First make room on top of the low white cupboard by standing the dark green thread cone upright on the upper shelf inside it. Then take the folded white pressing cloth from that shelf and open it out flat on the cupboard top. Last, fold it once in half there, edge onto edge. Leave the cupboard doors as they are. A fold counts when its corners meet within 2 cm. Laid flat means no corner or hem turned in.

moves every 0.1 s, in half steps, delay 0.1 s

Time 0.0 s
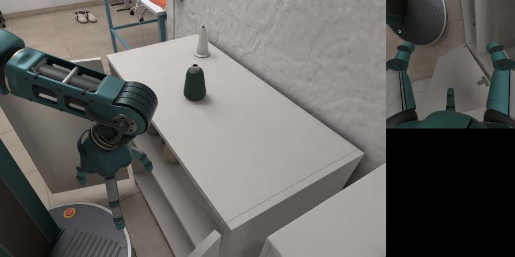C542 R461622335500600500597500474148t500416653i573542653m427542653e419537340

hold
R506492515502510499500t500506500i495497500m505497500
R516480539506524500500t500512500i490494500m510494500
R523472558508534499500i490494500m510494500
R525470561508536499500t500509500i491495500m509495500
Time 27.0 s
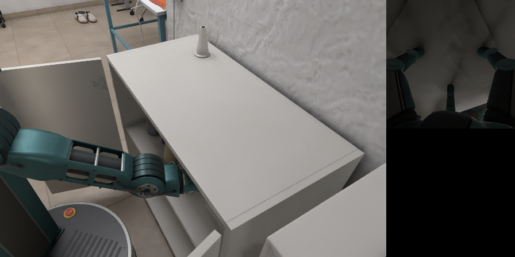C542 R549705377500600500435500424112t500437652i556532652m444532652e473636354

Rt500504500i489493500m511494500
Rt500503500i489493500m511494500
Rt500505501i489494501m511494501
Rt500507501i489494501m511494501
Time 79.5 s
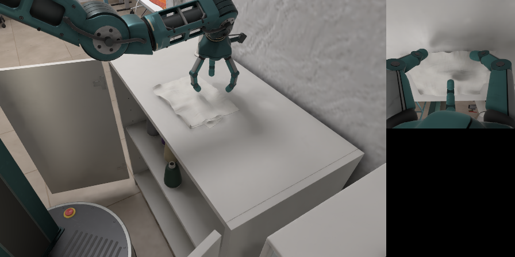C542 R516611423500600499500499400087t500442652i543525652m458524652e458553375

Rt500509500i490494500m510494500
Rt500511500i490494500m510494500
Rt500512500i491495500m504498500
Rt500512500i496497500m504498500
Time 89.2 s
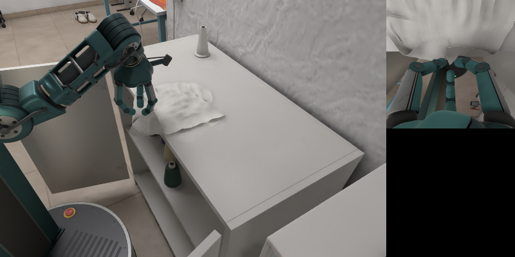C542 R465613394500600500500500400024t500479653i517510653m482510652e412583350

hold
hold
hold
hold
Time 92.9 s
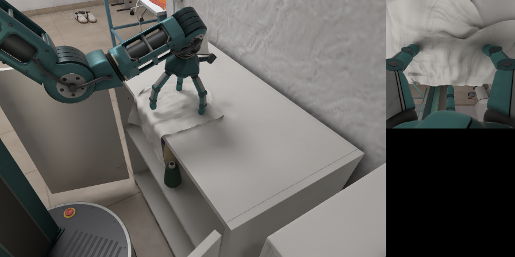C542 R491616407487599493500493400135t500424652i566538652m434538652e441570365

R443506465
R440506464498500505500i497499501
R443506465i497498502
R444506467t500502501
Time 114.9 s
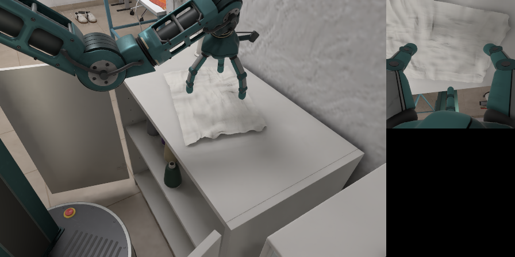C542 R518601407500600500482500402142t500420652i568539652m431540653e457564367

R514508488500494500500t500514500i490494500m510494500
R519510484500494500500i490494500m510494500
R519512484500494500500t500506500i490494500m510494500
R519512484500494500500t500503500i490494500m510494500
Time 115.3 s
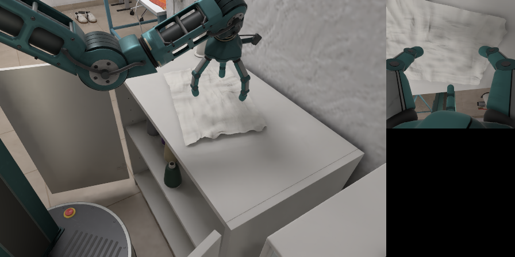C542 R521603405500600500486500401116t500434652i558533653m442534653e459562365

R519510484500494500500t500504500i490494500m510494500
R519510484500494500500t500506500i490494500m510494500
R519510484500494500500t500508500i490494500m510494500
R519512484502494499500t500508500i490494500m510494500
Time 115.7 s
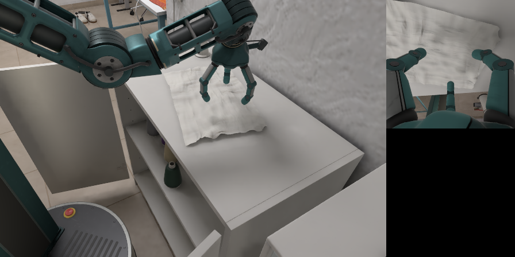C542 R525605402500600500490500401097t500439652i547527653m452528653e461560364

R519510484502492499500t500508500i490494500m510494500
R517512483500492500500t500508500i491495500m510494500
R519510482500494500500t500510500i496497500m504497500
R519510484500494500500t500512500i496498500m504498500
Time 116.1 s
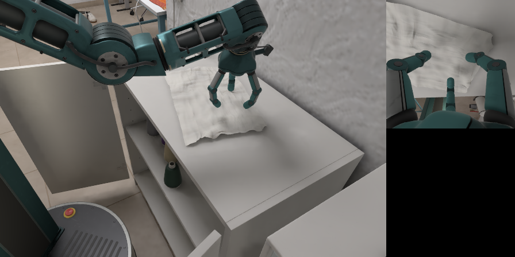C542 R528608398500600500495500400073t500449652i536521653m464521653e465557362

R520510486500494500500t500508500i499500500m501499500
R520510486499494498500t500506499i488493497m512493497
R519512484500494500500t500502500i499499500m501499500
R519512482500494500500t500505499i494497498m506497498
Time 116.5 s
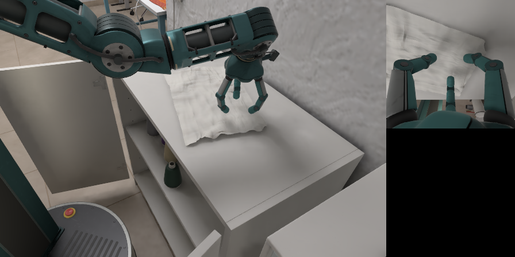C542 R532610395500600500499500400059t500460652i532518652m468518652e468553361

R517510484500494500500t500502500i505503501m495503501
R511506489
Rt500500501
hold
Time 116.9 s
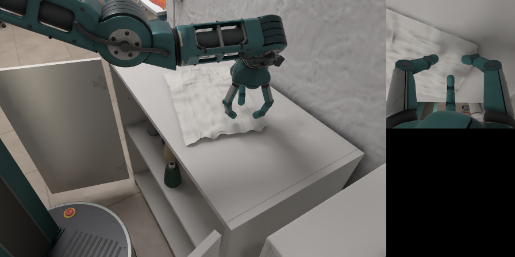C542 R536612391500600500503500400056t500463652i531518652m469518652e473547360

hold
R498510501
R496522500
R496528500
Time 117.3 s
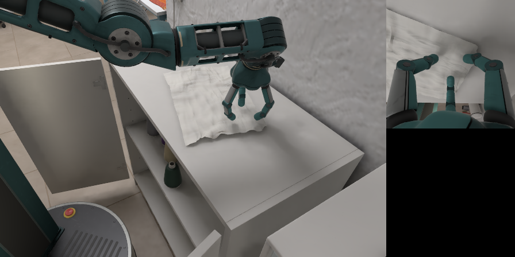C542 R536613392500600500503500400058t500463653i532519652m468519652e472547360

R496526500
R498516501
hold
hold
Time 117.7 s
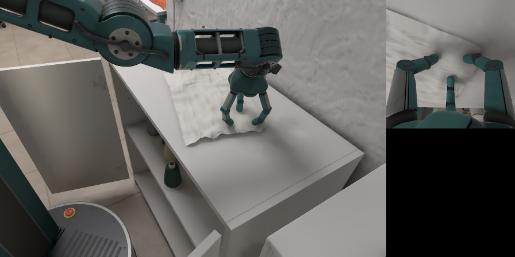C542 R535617392500600500503500400058t500463653i532519652m468519652e472547360

Rt500497500i502501500m498501500
Rt500490499i508505500m492505500
Rt500482499i515509500m485509500
Rt500479499i521512499m479512499
R499502498t500482500i526515498m474515498
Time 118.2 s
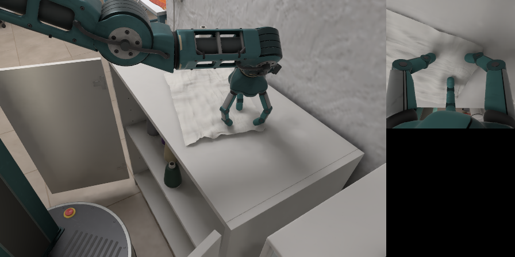C542 R535617392500600500503500400072t500454652i537522652m462522652e473546360

Rt500485501i528516497m472516497
Rt500486501i528516495m478513497
Rt500488500i513508498m493504500
Rt500490500i499499502m503498502
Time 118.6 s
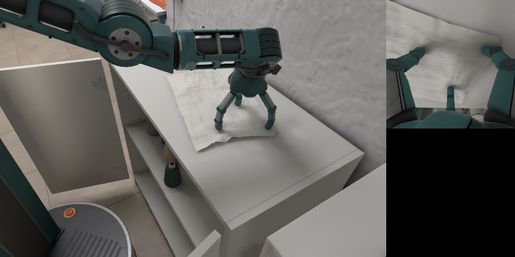C542 R535618391500600500503500400133t500433653i568539650m432539650e472547360

Rt500494499i491495504
hold
Ri495497502
Rt500501500i497498501m503498501
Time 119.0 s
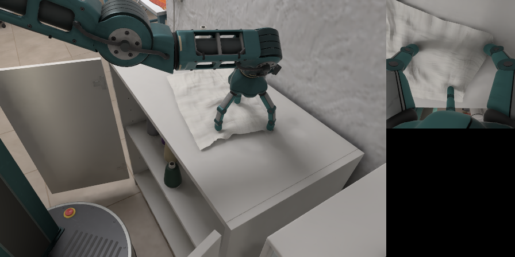C542 R535618391500600500503500400136t500423652i566538652m435538652e472547360

Rt500508502i489494502m511494502
Rt500516503i480489503m520489503
Rt500501500i498499500m502499500
Ri506503499m492504499
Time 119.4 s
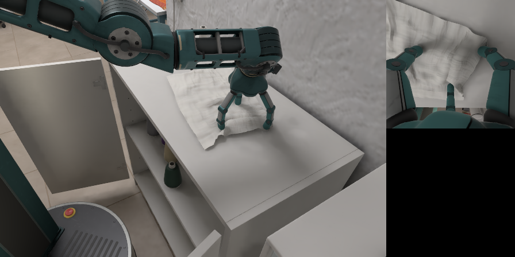C542 R535617391500600500503500400113t500433654i556532654m446531654e472547360

Ri512507497m486508497
Ri509505497m489507497
Ri506503499m496502499
Ri502501500m501500500
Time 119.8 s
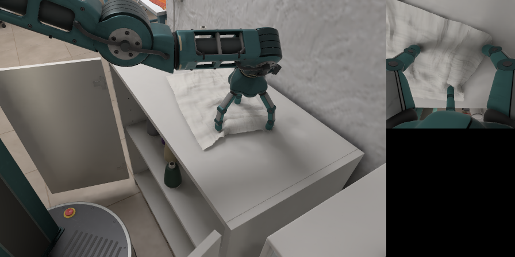C542 R535618392500600500503500400136t500426652i567539651m433539652e472547360

Ri498499501
hold
R500498500i497498501
R500496500
R500492500
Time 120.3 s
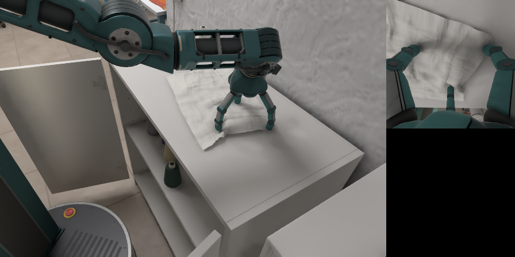C542 R535617391500600500503500400134t500426652i566538652m435538652e472547360

R500484500
R500476500
R500470500
R500466500
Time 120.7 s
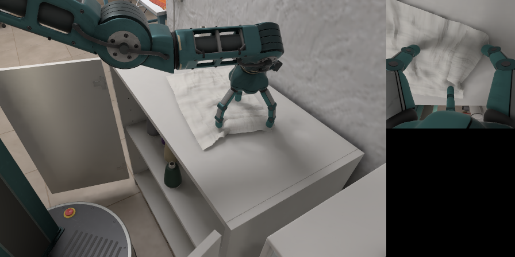C542 R535614391500600500503500400133t500426652i565537653m435538652e472548360

R500476500
hold
R500498500
hold
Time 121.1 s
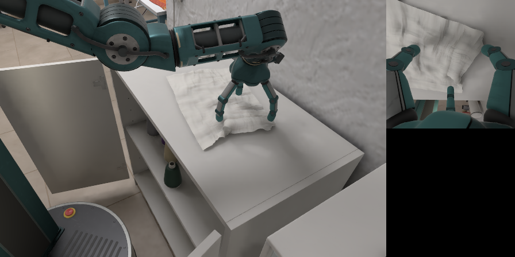C542 R535610391500600500503500400133t500426652i565537653m435538652e471549360

R498498505500498500500t500501500i499499500m502499501
R480490536500488500500t500503501i496497501m506496502
R460478572500474500500t500501500i499499500m502499500
R447472592500466500500t500503501i495497501m506497501
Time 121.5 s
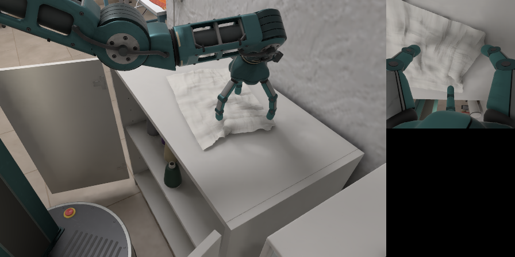C542 R534609394500600500506500400130t500427653i564537653m436537653e471549361

R446470597500466500500t500499499i501501499m498501499
R446472597500466500500t500499500
R448470596500466500500
R447470594500466500500
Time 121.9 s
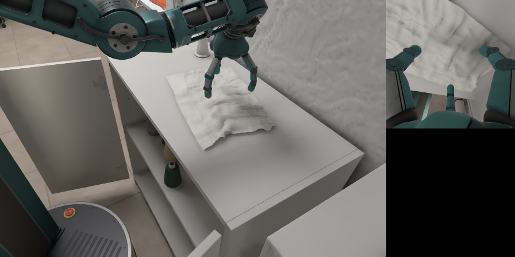C542 R523603414500600500530500405127t500427652i562536653m438536653e467549372

R450472591501468502500
R465482559501480502500
R486492523
hold
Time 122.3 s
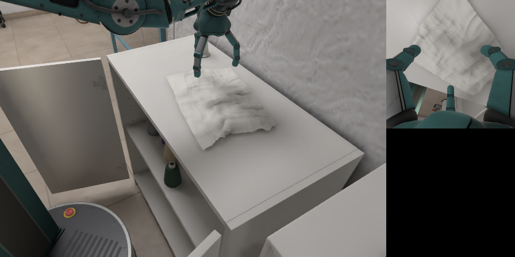C542 R513597432500600499550500413130t500427653i563537652m437536652e465543383

hold
hold
hold
R500504500
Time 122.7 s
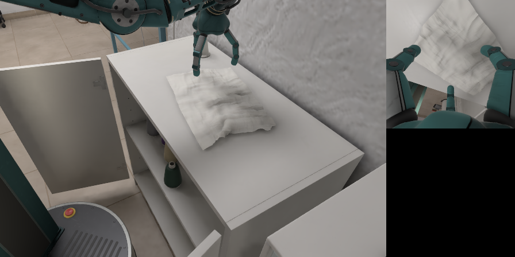C542 R513597432500600500549500413130t500427653i563537652m437536652e466543383

R500516500e500516500
R500534500e500534500
R500546500500498500500e500546500
R500550500e500546500
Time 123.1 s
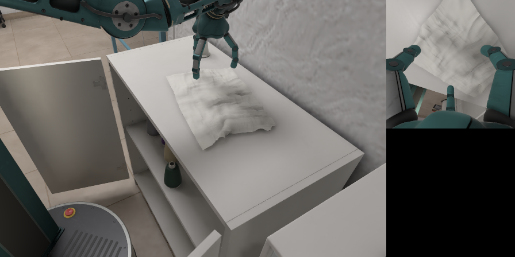C542 R513601432500600500549500413130t500427653i563537652m437536652e466546383

R500546500e500544500
R500536500e500542500
R502520499e500528500
Re500510500
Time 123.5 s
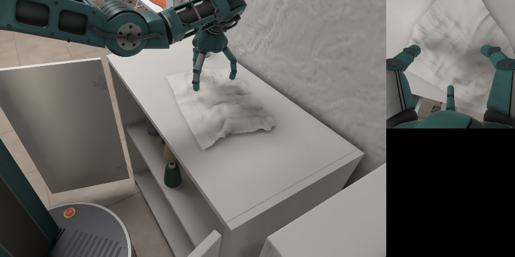C542 R513611432500600500550500413130t500427653i563537652m437536652e466555383

hold
hold
hold
R500514500
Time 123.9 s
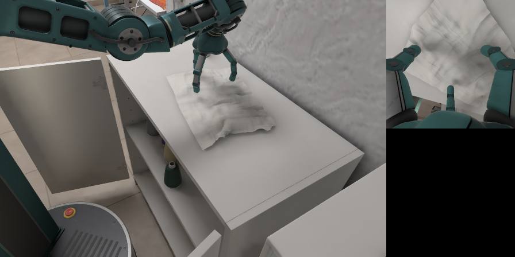C542 R514611432500600500550500413130t500427653i563537652m437536652e466557383

R500526500
R500530500
R500528500
R500518500
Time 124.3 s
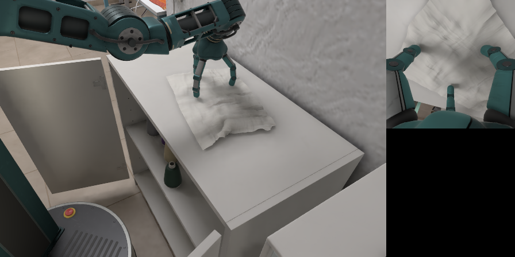C542 R514617432500600500550500413130t500427653i563537652m437536652e466556383

hold
hold
R510502494500516500500
R520502486500530500500
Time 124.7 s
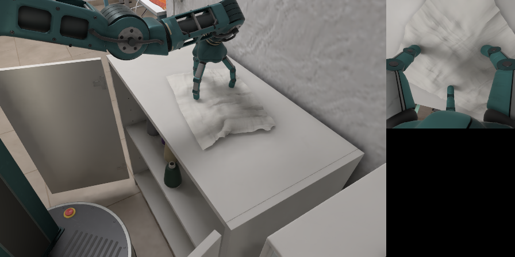C542 R514618432500600500549500413130t500427653i564537652m437537652e466556383

R525502481500538500500i500500501
R525502481500538500500
R525502481500538500500
R523502482500538500500
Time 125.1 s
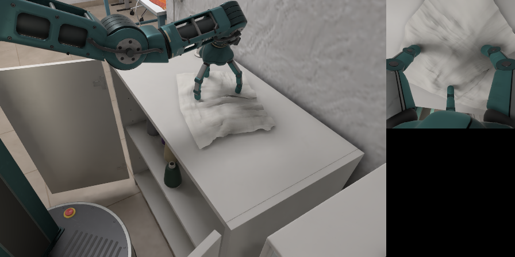C542 R519618428500600500522500402131t500426653i564537653m436537652e465561379

R521502483500538500500
R519502484500538500500i499499500
R520502481500538500500
R519502484500538500500
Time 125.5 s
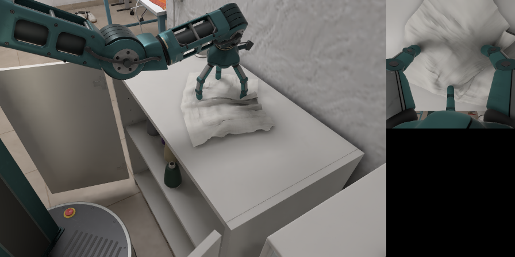C542 R523618425500600500498500400130t500427653i564537653m436537652e464564377

R517502483500538500500
R517502483500536500500
R514502481500536500500
R510502481501538502500
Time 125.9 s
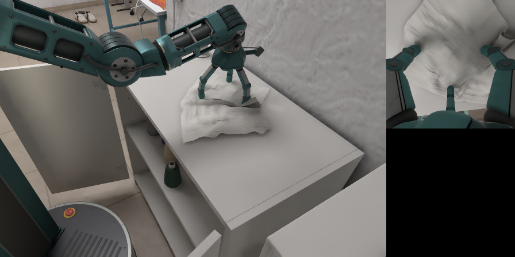C542 R527618420500600500468500405130t500426653i563537653m436537652e463568375

R506502476501538502500
R501504471500536500500
R494504470500536500500
R486502469500536500500
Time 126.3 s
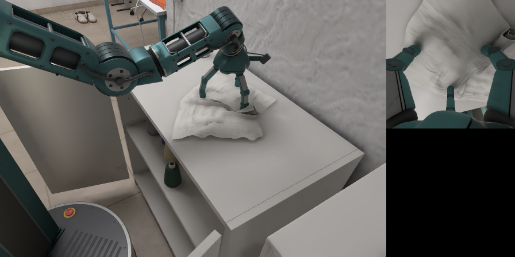C542 R528618416501600500447501415130t500427653i564537652m436537652e460572373

R471502464498532501500
R456502460499524503500
R444502458501518502500
R436502459500514500500
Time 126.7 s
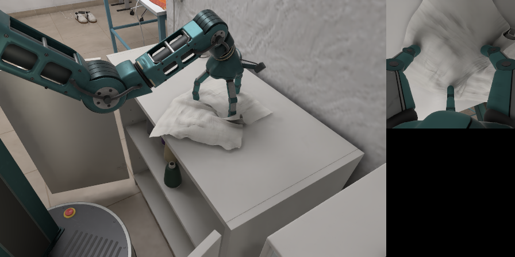C542 R521617408500600500430500428130t500426653i563537653m436537652e454580369

R434504460
R432504460499502503500
R432502458499500503500
R432502460
